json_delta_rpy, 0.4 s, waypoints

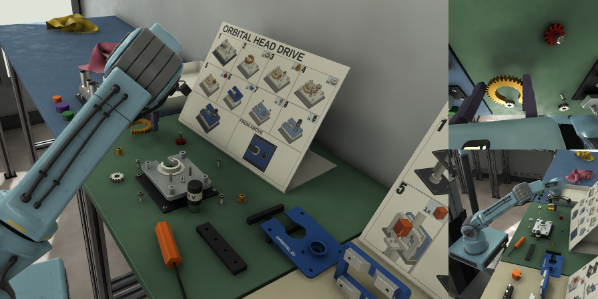R 443 447 44, 0 1 -100, 36 -93 -1, 65. Base. Camera 221 -458 542, 36 77 -52, 92 -40 5

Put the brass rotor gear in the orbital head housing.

{"arm": {"position": {"x": -11.0, "y": -61.0, "z": 18.3}, "rotation": {"roll": 0.2, "pitch": 0.4, "yaw": -28.6}, "grip": 0.77}, "base": {"forward": -0.1, "left": 0.3, "turn_left": 0.0}}
